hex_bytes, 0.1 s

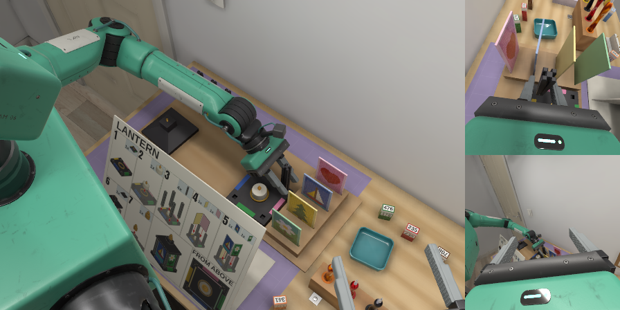R 167 562 197, -11 7 99, 99 -1 12, 110. L 88 960 532, 56 68 -47, -64 0 -76, 32. Camera 1035, -4 84 54, 100 5 0

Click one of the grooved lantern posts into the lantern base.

8008008008008008000007F47FB7FD800800800B4B
